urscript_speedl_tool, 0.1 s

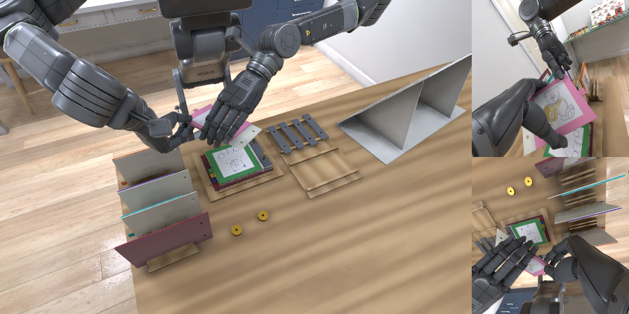R -106 377 391, 50 34 80, -18 94 -29, 0, tips 14 40 124, 23 54 126, 5 54 125, -10 43 56, -22 42 51. L -34 407 408, -33 93 -18, 47 33 82, 96, tips 15 16 120, 21 -113 121, 4 -107 124, -13 -109 120, -28 -109 99. Base. Camera 556, 0 79 62, 100 0 0

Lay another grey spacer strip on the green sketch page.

speedl(in_tool([0.000, 0.000, 0.000, 0.00, 0.00, 0.00]), a=5) # right
rq_move(255) # right
set_thumb([0.000, 0.000, 0.000]) # right
set_index([0.000, 0.000, 0.000]) # right
set_middle([0.000, 0.000, 0.000]) # right
set_ring([0.000, 0.000, 0.000]) # right
set_little([0.000, 0.000, 0.000]) # right
speedl(in_tool([0.000, 0.000, 0.000, 0.00, 0.00, 0.00]), a=5) # left
rq_move(0) # left
set_thumb([-0.006, 0.010, 0.005]) # left
set_index([0.000, 0.000, 0.000]) # left
set_middle([0.000, -0.068, -0.009]) # left
set_ring([-0.008, -0.034, -0.014]) # left
set_little([0.000, 0.000, 0.000]) # left
set_base([0.000, 0.000, 0.00])
